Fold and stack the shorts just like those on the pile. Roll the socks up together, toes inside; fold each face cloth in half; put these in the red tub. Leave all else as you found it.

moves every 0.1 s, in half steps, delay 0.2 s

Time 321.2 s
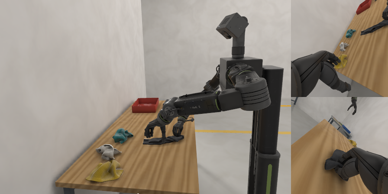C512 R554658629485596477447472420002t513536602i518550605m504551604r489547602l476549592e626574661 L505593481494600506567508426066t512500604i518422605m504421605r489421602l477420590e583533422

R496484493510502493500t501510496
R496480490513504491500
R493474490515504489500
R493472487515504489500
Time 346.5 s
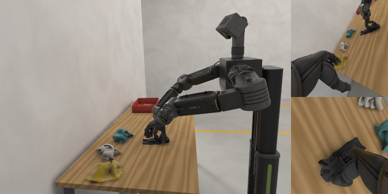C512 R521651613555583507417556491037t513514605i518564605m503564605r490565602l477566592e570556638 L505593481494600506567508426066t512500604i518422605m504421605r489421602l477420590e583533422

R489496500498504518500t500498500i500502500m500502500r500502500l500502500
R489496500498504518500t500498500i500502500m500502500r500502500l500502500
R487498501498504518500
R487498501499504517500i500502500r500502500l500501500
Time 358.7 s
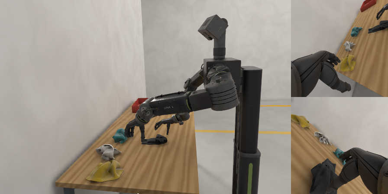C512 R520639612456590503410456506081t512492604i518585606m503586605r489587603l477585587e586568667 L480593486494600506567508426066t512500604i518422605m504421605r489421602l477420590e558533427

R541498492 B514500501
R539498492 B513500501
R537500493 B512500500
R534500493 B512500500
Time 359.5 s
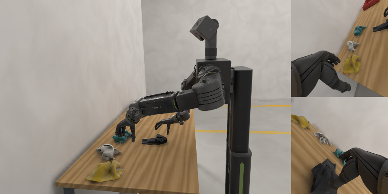C512 R521639612456590503410456507081t512492604i518585606m503586605r489587603l477585587e581570670 L470593488494600506567508426066t512500604i518422605m504421605r489421602l477420590e548533430

R516500499 B504500500
R510500499
R507500499
hold
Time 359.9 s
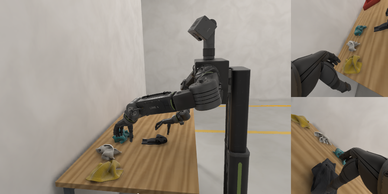C512 R521639612456590503410456507081t512492604i518585606m503586605r489587603l477585587e581570671 L468593489494600506567508427066t512500604i518422605m504421605r489421602l477420590e546533430

hold
hold
hold
hold
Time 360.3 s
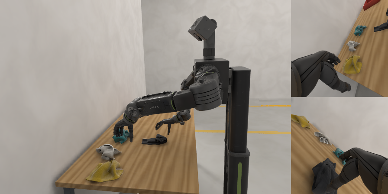C512 R522639612456590503410456507081t512492604i518585606m503586605r489587603l477585587e581570671 L468593489494600506567508427066t512500604i518422605m504421605r489421602l477420590e546534430

R503498500e501502501 L503504500e500506500
Re503508506 L503514500e500516500
Re504514510 L503526500e500528500
R501498501e505520512 L501534501e499538501
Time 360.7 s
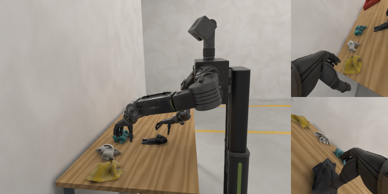C512 R522639612456590503410456507081t512492604i518585606m503586605r489587603l477585587e581570671 L468594489494600506567508427066t512500604i518422605m504421605r489421602l477420590e546534430

Re507522513 L501540501e499544501
Re507524513 L503544500e500546500
Re505524512 L503542500e500546500
R503500500e505522509 L503538500e500540500
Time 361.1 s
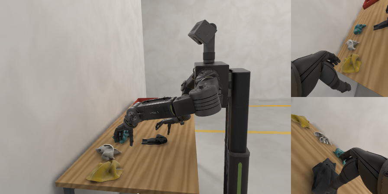C512 R522639612456590503410456507081t512492604i518585606m503586605r489587603l477585587e582574673 L468600489494600506567508427066t512500604i518422605m504421605r489421602l477420590e546540430

Re504518507 L503528500e499530501
hold
hold
hold
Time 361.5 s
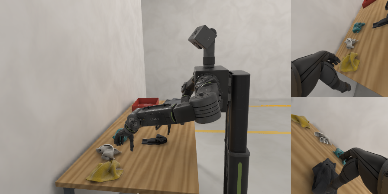C512 R522639612456590503410456507081t512492604i518585606m503586605r489587603l477585587e582576674 L468605489494600506567508427066t512500604i518422605m504421605r489421602l477420590e546546430

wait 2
R503504500
R506508500
R510516499500502500500
R513522499e509518492
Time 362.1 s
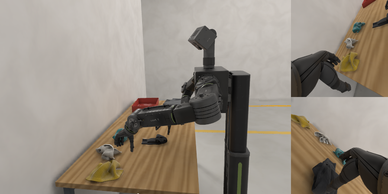C512 R522639612456590503410456507081t512492604i518585606m503586605r489587603l477585587e583577674 L468606489494600506567508427066t512500604i518422605m504421605r489421602l477420590e546546430

R514530498e513524491
R511536498500502500500e512526489
R510540499
R506542500
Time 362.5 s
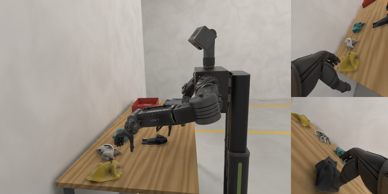C512 R523643611456590504411456508081t512492604i518585606m503586605r489587603l477585587e584580673 L468606489494600506567508427066t512500604i518422605m504421605r489421602l477420590e546546430

R501538501
R500534500
R500526500
R500520500
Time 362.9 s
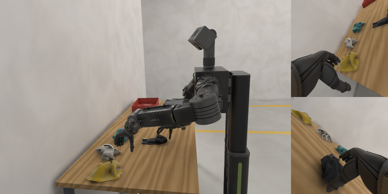C512 R524649611456590504411456508081t512492604i518585606m503586605r489587603l477585587e584583671 L468606489494600506567508427066t512500604i518422605m504421605r489421602l477420590e546546430

R501514501
hold
hold
hold
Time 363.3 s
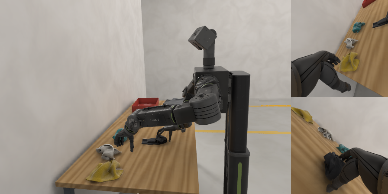C512 R524652611456590504411456508081t512492604i518585606m503586605r489587603l477585587e584585670 L468606489494600506567508427066t512500604i518422605m504421605r489421602l477420590e546546430

hold
R500500500t500502501m501500500r500496500l500498501
R500502500t500507502i500499500m501498500r500495500l500496502
Rt500503500i499500500r500500499l500499501
R500504500t500504500i500498500m500495500r500496500l500498501
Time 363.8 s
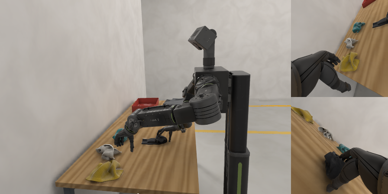C512 R524653611456590504411456508079t512494605i518585606m504586605r489584603l477584588e584585670 L468606489494600506567508427066t512500604i518422605m504421605r489421602l477420590e546546430

R501504501m500495500l500498501
R501504501i500496499m500495500r500495500l500496502
R501504501t500500499m500495500r500496500
R500504500t500500499i500497500m500495500r500496500l500496502
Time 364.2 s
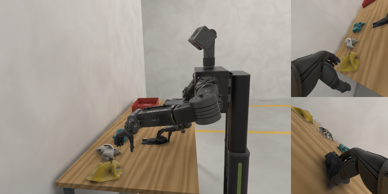C512 R523653611456590504411456508070t512499606i518582606m504581605r489580602l477581590e583585670 L468606489494600506567508427066t512500604i518422605m504421605r489421602l477420590e546546430

R499504501t500502499i500495500m500495500r500496500
R499504501t500504500i500494500m500495500r500496500l500496501
R499504501t501505500i500496500r500496500
R499504501t500506500i500495500m500495500r500495500l500496500
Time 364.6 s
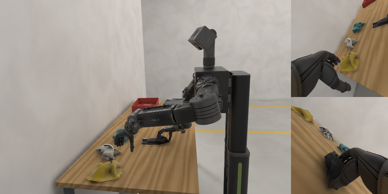C512 R523654611456590504410456508063t512500604i517576605m504575605r489575602l477576591e583585669 L468606489494600506567509427066t512500604i518422605m504421605r489421602l477420590e546546430

R499504501i500495500
R499504501t500505500m500495500r500495500l500496500
R499504501t500505500i500495500r500497500
R499504501t500505500i500495500m500495500r500496500l500496500
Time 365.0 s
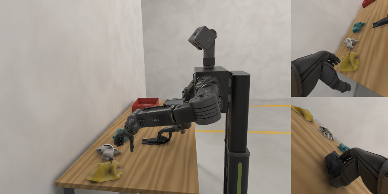C512 R523654611456590504410456508053t512505604i517571605m504570605r489570602l477572591e583586669 L468606489494600506567508427066t512500604i518422605m504421605r489421602l477420590e546546430

R499504501t500505500i500495500r500497500
R497504500t500505500i500495500m500495500r500495500l500496500
Rt500505500i500496500
R497504500t500505500i500495500m500496500r500495500l500495500
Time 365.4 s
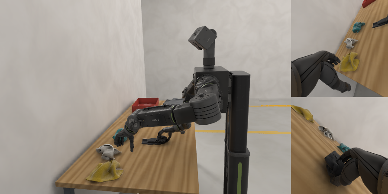C512 R522655611456590504410456508043t512511604i517567605m504565605r489566602l477568591e583586669 L468606489494600506567508427066t512500604i518422605m504421605r489421602l477420590e546546430

Rt500504500i500495500
R499504501t500504500i500495500m500495500r500495500l500495500
Rt500504500i500495500
R499504501t500504500
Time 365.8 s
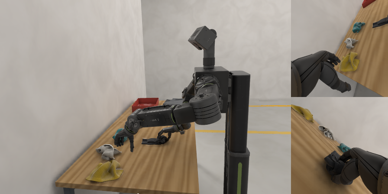C512 R522655611456590504411456508035t512515604i517563606m504562605r489562602l477563591e582586669 L468606489494600506567508427066t512500604i518422605m504421605r489421602l477420590e546546430

Rt500504500
Rt500504499i500496499r500494500l500495500
Rt501509499i500494499m500496499l500494500
Ri500493499
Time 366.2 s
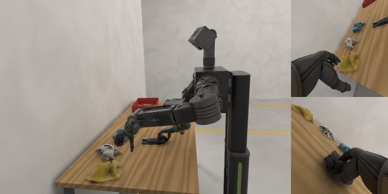C512 R521656611456590504411456508030t512518604i517561606m504559605r489559603l477560591e582586669 L468606488494600506567508427066t512500604i518422605m504421605r489421602l477420590e546546430

Rr500496499
Rt500506499i500494499m500497500r500496499l500498500
Rt500506499i500494499m500496500r500496499l500498500
Rt500507499l500498500
Ri500494499r501496500l500498500
Ri500494499m500496499l500498500
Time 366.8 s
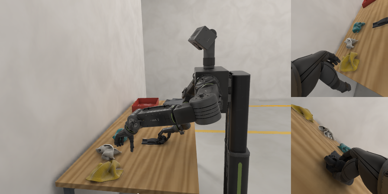C512 R521656611456590504411456508021t513523604i518557605m504556605r489554602l477553591e582586669 L468606489494600506567508427066t512500604i518422605m504421605r489421602l477420590e546546430

Rt500507498i500493499r500496500l500498500
Rm500496499r500496499
Rl500499500
Rt501507498l500499500
hold
R501502501500502497500
R501500501500502494500
R499498501499502490500
R496494501499502484500r500497499
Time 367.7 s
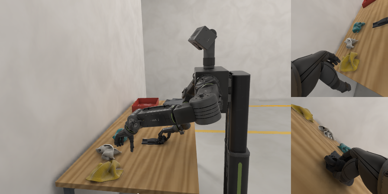C512 R521656612457590504410457509019t513524604i518556606m503554605r489552603l476550591e582586669 L468606489494600506567508427066t512500604i518422605m504421605r489421602l477420590e546546430

R494492500497502479500m500497499
R493490501497502473500
R490488501496502472500e476476509
R489488502496502469500t500507499
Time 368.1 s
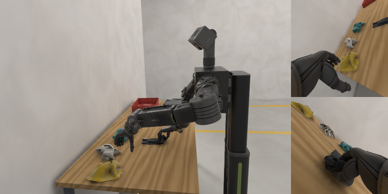C512 R520654612466594504407466510018t513524604i518555606m503553605r489551603l476550591e581584670 L468606489494600506567508427066t512500604i518422605m504421605r489421602l477420590e546546430

R489488502496502469500i500494499
R489488502496502469500r501497500l500499500
R489488502496502469500t500508498m500497499
R489488502496502469500
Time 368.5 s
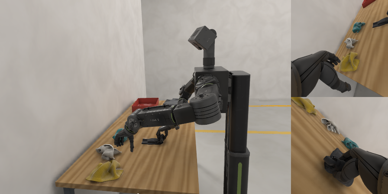C512 R519653612482598502402482512017t513524604i518553605m503553605r489550603l476550591e577581671 L468606489494600506567508427066t512500604i518422605m504421605r489421602l477420590e546546430

R487490501496502469500i499495498r500497499l501499500
R487492501496502469500
R487492501496502469500
R486492502496502469500
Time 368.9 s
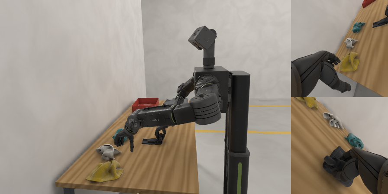C512 R517652612499600500401499513016t513524604i518553605m503552605r489549603l477549592e573578671 L468606489494600506567508427066t512500604i518422605m504421605r489421602l477420590e547546430

R486492502496502469500m500498500
R486492502496502469500
R486492502496502469500e461480493
R484494504496502469500
